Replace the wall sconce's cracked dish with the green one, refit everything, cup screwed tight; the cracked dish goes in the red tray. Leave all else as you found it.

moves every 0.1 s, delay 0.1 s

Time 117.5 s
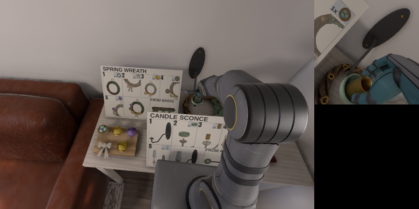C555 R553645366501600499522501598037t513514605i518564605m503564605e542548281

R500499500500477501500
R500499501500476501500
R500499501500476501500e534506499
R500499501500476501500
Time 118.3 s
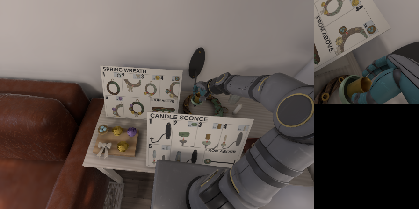C555 R552645366501600499460501591037t513514605i518564605m503564605e567552280

R502500500500434501500
R502501499500432501500
R502502498500432500500
R501502498499433500500
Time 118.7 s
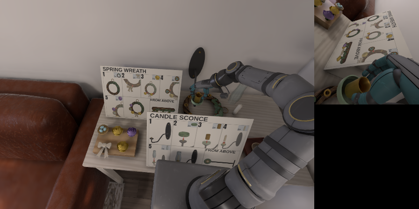C555 R552644366500600501406500533037t513514605i518564605m503564605e582565289

R501502499499433499500
R501502499499433498500
R501501499499434498500t500502500i500498500m500498500
R500501499499452499500t500505500i500495500m500495500
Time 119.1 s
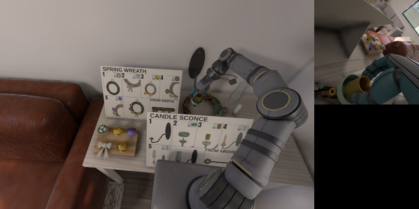C555 R553645365499600501413500451037t513514605i518564605m503564605e579580304

R500500500499475499500t500505500i500495500m500495500
Rt500505500i500495500m500495500
Rt500505500i500495500m500495500
Rt500499500i500495500m500495500
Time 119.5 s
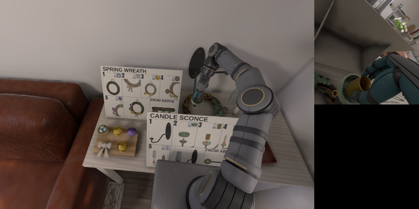C555 R553645365499600500441500419028t513518605i518559605m503559605e573586311

Ri500499500m500495500
Rt500505499i500497499m500499499
Rt501514497i499493498m500498499
Rt501519495i499490497m500496498
R500500500t501517496
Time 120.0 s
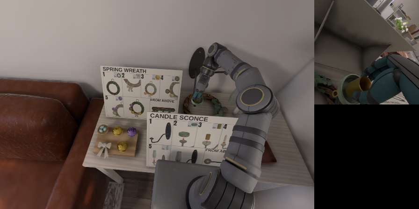C555 R553645365500600500441500419024t513520605i518557605m503556605e572586311

Ri500490497m500495498
Rt502516496i500489497
hold
Rt502517495
Rt502518495
R500500500500501500500i499489497
R500500500500519500500m501495498
R499500500500542500500t502519495i499488497
R499500500500559500500t502520494i499487496m500494498
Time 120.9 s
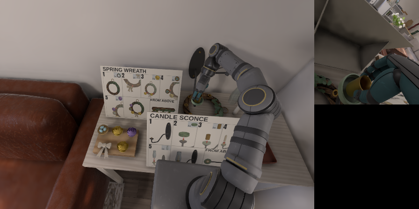C555 R553645365500600500431500428023t513520604i519556605m504555605e573585311

R499499500500565500500m500494498
R499499500500566500500t502521494i498487496
R499500500500566501500
R499500501501566501500
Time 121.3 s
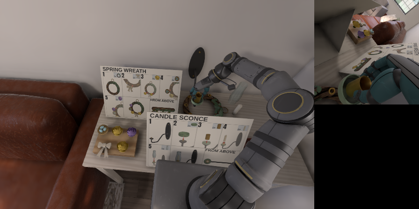C555 R552645365501600500400501501022t512520605i518556605m503555605e582573297

R499500501501566500500
R499500501500566500500
R500500501500565500500
R500500501500554500500
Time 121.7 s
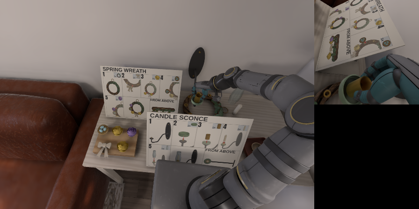C555 R552645366500600499435501576022t511520605i517555605m503555605e576558283

R500500501501540499500
R500500501501529499500
R500500501500525499500
R500500501500525500500
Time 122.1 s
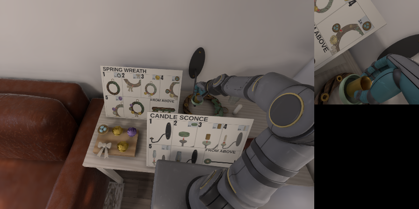C555 R553645366500600500481500598022t512520605i517556605m503555605e561550280

R500500501500524500500
R500500501500522500500e466498502
R500500501500521499500
R500500501500521499500e468501502
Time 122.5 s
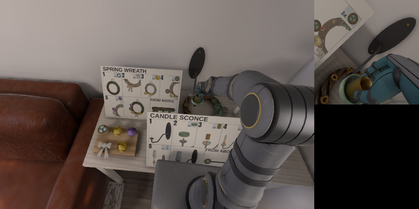C555 R553645366499600500512500599022t511520605i517556605m503555605e548547280

R500500501500521499500
R501500501500521499500
R501501501499527499500t505521494e466507505
R501500501499540499500
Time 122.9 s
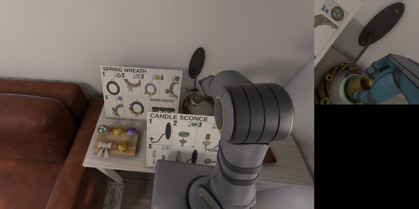C555 R553645366499600500538500592022t511521604i517556605m503556605e537548281

R502500501499553498500e455518513
R501499501500561497500
R501500501500564498500
R501500501500565498500
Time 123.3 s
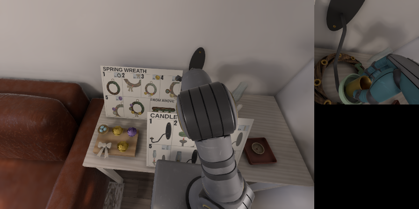C555 R554645366499600500588501548022t513520605i517556605m503555605e523554285

R501500500499565499500
R501500500499561499500
R501500500499556500500
R500500499499549500500
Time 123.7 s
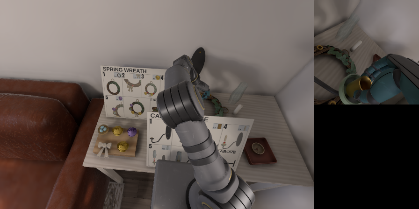C555 R554645366500600501595500470022t512520605i517556605m503555605e515567297

R500500499499543500500
R500500499499537500500
R500500499499531500500
R500500499499525501500t509521494
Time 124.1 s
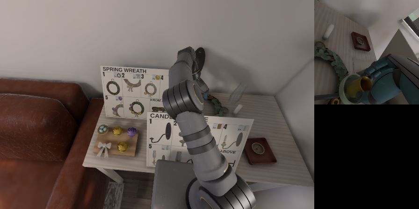C555 R554645365501600501566500425022t508521604i518556605m504556605e518577308

R500500499499518501500
R500500499500510500500t512521494
R500500500500504500500
hold
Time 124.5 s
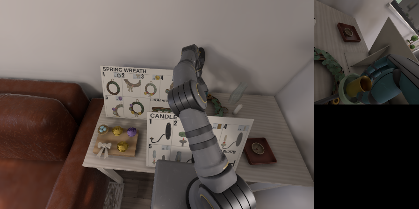C555 R553645365501600500550500414022t507521604i518556605m503556605e522581312

Rt514521493i499487495
hold
R501499500t510514497i499491498m500496499
Rt502503500i499498500m500499500
Rt499499500i499500500m500501500
Rt499498500i499501500m500501500
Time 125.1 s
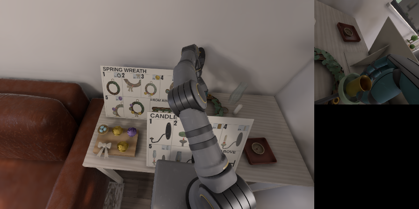C555 R553645365500600500550500414022t507521604i519557606m503556605e522581312

Rt500498500i499502500m500502500
Rt501498500i500502500m500503500
Rt503494500i500507500m500507500
Rt504495500
Rt505497501i499504500
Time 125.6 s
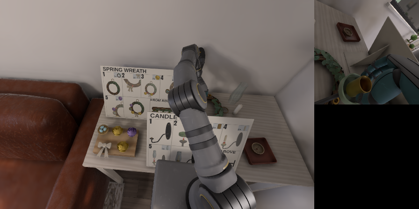C555 R553645365500600500550500413030t507517604i519560606m503560606e523581312

hold
Rt503500500
hold
hold
hold
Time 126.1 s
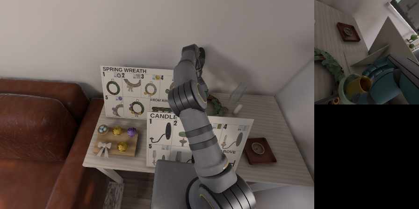C555 R553645365500600500550500413037t512514604i518565606m503564606e523581312

R501486499t500497500i500503500m500503500
R502472499501500499500t501500500i500499500m500500499
R509459498503496495500t500501500i500499500m500499500
R519457496506493491500
R535462493508491488500t500501500m500499500
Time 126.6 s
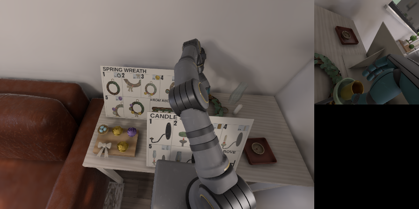C555 R554637365502600501551500414039t513514604i518565606m503565605e522577310

R548471491508491488500
R558484490508491488500
R562495490508491489500
R562507491508491490500
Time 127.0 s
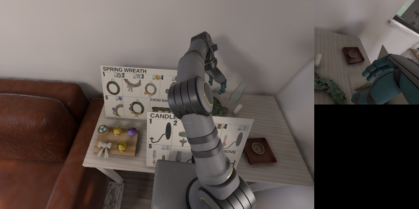C555 R570625363516598513560501420037t513514604i518564606m503564605e521568303

R560517491508492490500
R556528493508492491500
R552536494508493491500
R546544495508493492500
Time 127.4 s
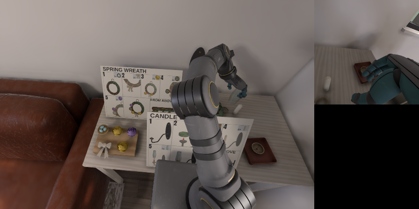C555 R592630360526593525568501427037t513514604i518564606m503564605e523565301

R538551497508493492500
R529555498507493493500
R520555500507494494500
R512548500505496496500
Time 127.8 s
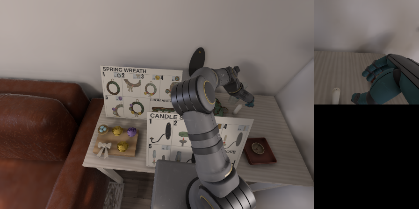C555 R607648359532588536575500434037t513514604i518564606m503564605e523572307

R507537500504497497500
R503522500
hold
R501502500
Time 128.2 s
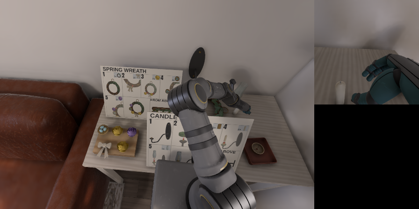C555 R611662359534585541578500437037t513514604i518564606m503564605e522582312

hold
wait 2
R504508504
R508517509501500500500
R511525512
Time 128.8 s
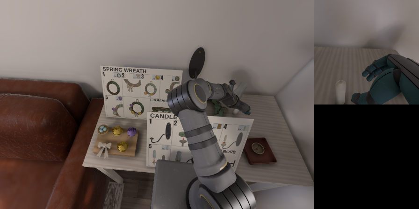C555 R611663360534584542578500437037t513514604i518564606m503564605e523582313

R512527514
R512527514
R512527514
R510524511
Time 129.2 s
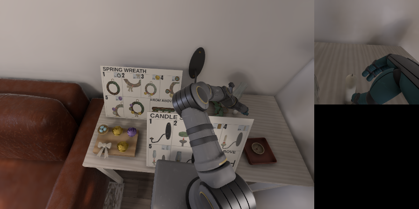C555 R615673365534584542578500437037t513514604i518564606m503564605e527591318

R508519509
R504510505
R502504502
hold
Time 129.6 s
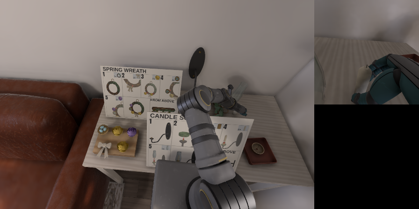C555 R618680368534584542578500437037t513514604i518564606m503564605e531598320

Rt500503500i500496500m500497500
Rt500505500i500494500m500495500
Ri500494500m500495500
Rt500504500i500493500m500495500
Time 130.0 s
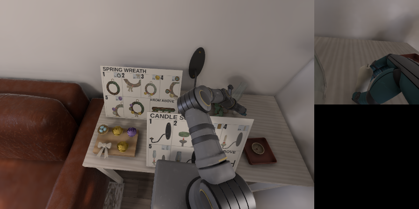C555 R618680368534584542578500437030t513517604i518560606m503561605e532598320

Rt500504500i500493500m500495500
Rt500504500i500493500m500495500
Rt500504500i500493499m500495500
Rt500505500i500493499m500495500
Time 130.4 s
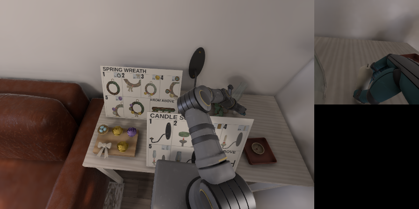C555 R618680368534584542578500437020t513521605i518552606m503555605e532598320

Rt500499500i500498499m500495500
Rm500495500
Rt500507499i500496499m500500499
Rt501513497i500494498m500500499
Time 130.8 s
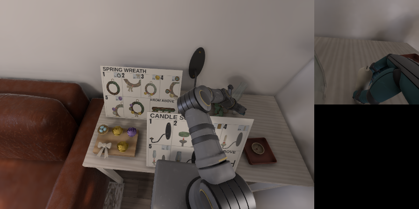C555 R618680368534584542578500437018t513519605i518550605m503550606e532598320

hold
Rt501510498i499493498m500497499
hold
Ri499492498
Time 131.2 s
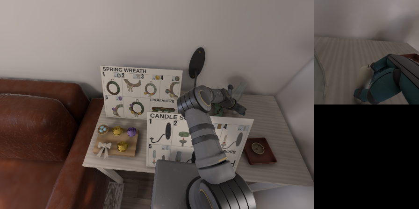C555 R618680368534584542578501437016t513523605i518551606m503552605e532598320

Rt501510498
hold
R500497500
R499484500499498500500t501511497
R496468500499495500500i500492497
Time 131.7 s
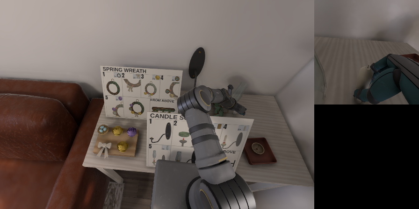C555 R618680368534584542578500437016t513522605i518550606m503552605e531598320

R487454499499491500500
R477448498499489501500t501511497
R468447498499488501500t501512497i499492497m501496498
R462450498498488501500i499491497
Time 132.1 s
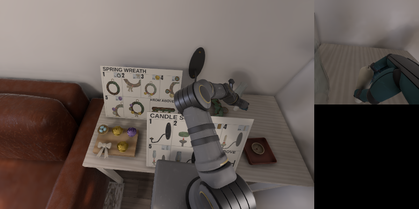C555 R613666368529585545583500445016t512522605i518550606m503552605e527586316

R458454498498489500500
R454457498499490500500t502513497
R452460498499490500500e480468460
R450462498499490500500
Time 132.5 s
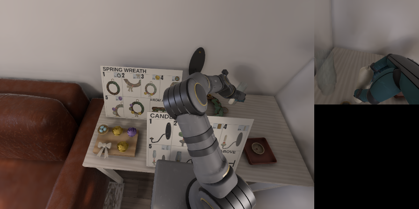C555 R598648368522585547591500458015t512522605i518550606m504551605e518571303

R448464498498489500500
R447466498498489500500
R445470498498488500500
R445473498498487500500
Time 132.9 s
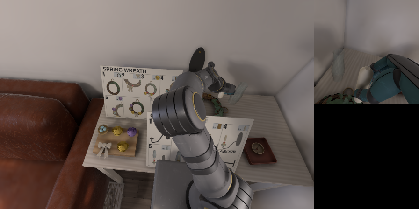C555 R579634367515586548596499471015t513522605i518550606m504551605e512561288

R447481498498486500500
R453488498498485500500
R467500499499486500500
R482506500499489500500
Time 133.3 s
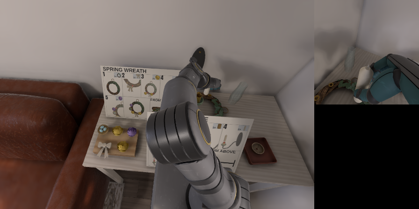C555 R559627366507587548599499488015t513522605i518550606m504551605e511556275

R494508500
hold
hold
hold
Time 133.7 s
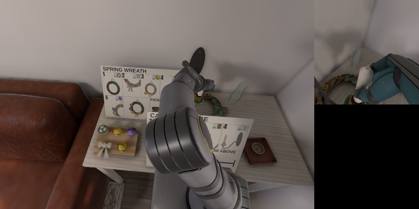C555 R554629365503588548600498498015t513522605i518550606m504551605e510555273

hold
hold
R502500501
hold
R502500501
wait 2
R501499501501499501500
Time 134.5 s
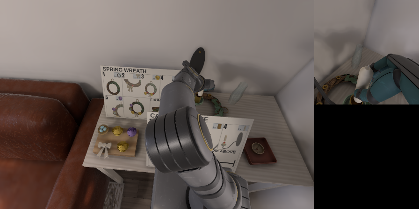C555 R554629366502588548600498498015t513522605i518550606m504551605e510555273

R501500500502499501500
R501500500503499502500
R501500499504500502500
R501501500504500502500
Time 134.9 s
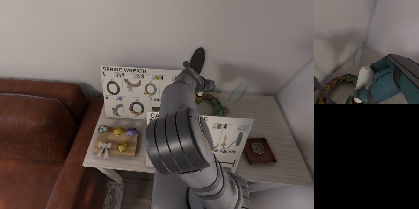C555 R554629366501587550600500499015t513522605i518550606m504551605e510555272

R501503499
R501505500
R501505500
R501504501
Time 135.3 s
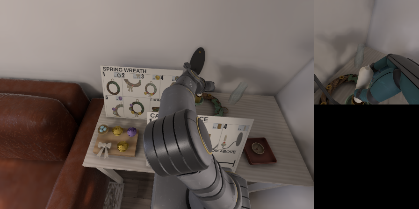C555 R554630366500585553600501499015t513522605i518550606m504551605e510555272

R501504501t503513497m500497499
R501504501
R501505500
R500506500
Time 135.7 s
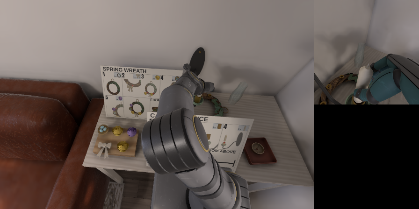C555 R554632366500585553600501499015t514523605i518550606m504551605e509556273

R501507500
R501507500
R501506500
R501506500
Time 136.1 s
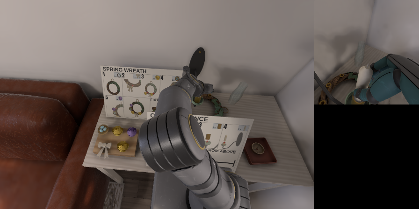C555 R554634366500585553600501498015t514523605i518550606m504551605e508557274

R501505500
R501504500
R501504500
R501504500
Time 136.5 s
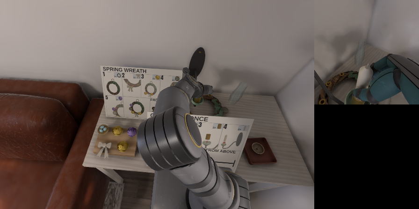C555 R554636366500585553600501499015t514523605i518550606m504551605e507558274

R501503501
R501503501
R501500501
hold
Rt500513497
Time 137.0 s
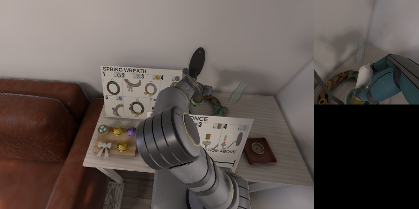C555 R554637366500585553600501499015t514522605i518550606m504551605e507558275

hold
hold
hold
Rt501511497i499492497
Rt500505499i500497499m500499500
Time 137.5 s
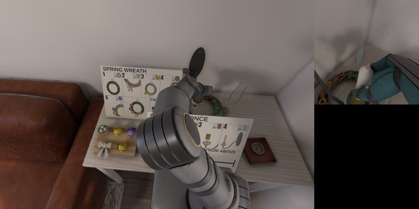C555 R554637366500585553600501499016t513522605i518550606m504551605e507558275

Rt500499500i500501500m500501500
Rt500499500i500501500
Rt500498500i500502500m500502500
Rt500498500i500502500m500503500
Rt500496500i500505500m500505500
Rt500495500i500509500m500507500
Rt500498500m500506500
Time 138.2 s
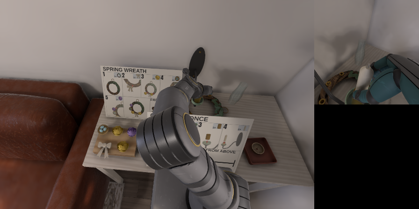C555 R554637366500585553600501499023t513519605i518554606m504555605e507558275

hold
hold
hold
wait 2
R501488493t499498499i499503499m500503500
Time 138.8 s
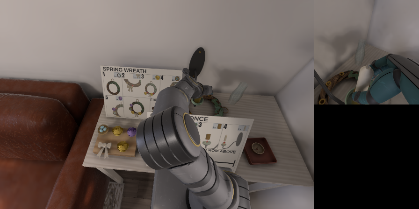C555 R554637366500585553600501499032t513517605i518561606m504561605e507558275

R501477486
R501468480
R503468481500501501500t500498500i500502500m500502500
R511469488501505500500t500493500i500507500m500507500
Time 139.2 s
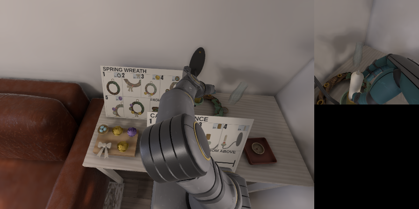C555 R554630361499585553600501499036t513515604i518564605m504564605e509555268

R522472496502509500500t500488500i500511500m500512500
R536479505502511499500m500510500
R549486511502511499500
R556495516502510499500e512500534
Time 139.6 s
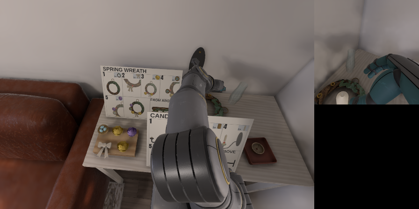C555 R561619359504584554599502490056t512505604i518574605m503574605e513552264

R558500518502509499500
R558506519502509499500
R557510519502509499500
R556515520502508499500
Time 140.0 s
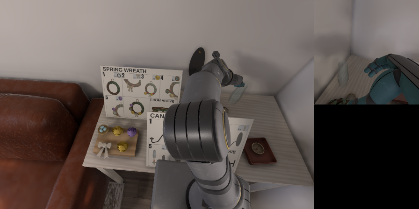C555 R584619366513583555597501476060t512503604i518575605m503576605e519554282

R554519521502508499500
R552525521502508499500
R548531520503508499500
R541538518503508499500
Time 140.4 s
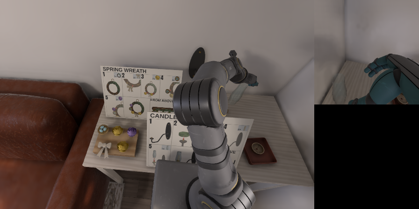C555 R602625372519582555594500467060t512503604i518575605m503576605e524560295

R533541516502508499500
R522538512502507500500
R512531508502505500500
R505519504501503500500
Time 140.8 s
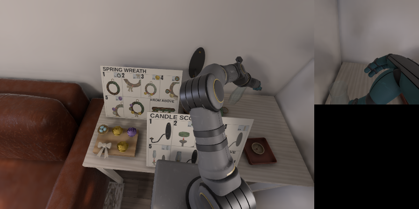C555 R616640378526580554590501457060t512503604i518575605m503576605e530574310

hold
hold
hold
hold
hold
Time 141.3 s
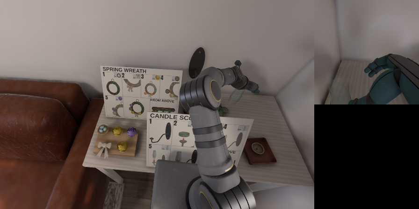C555 R616644379527580554589501455060t512503604i518575605m503576605e530576312

R500499500
R499499499
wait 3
R503508506500500499500
R506515512
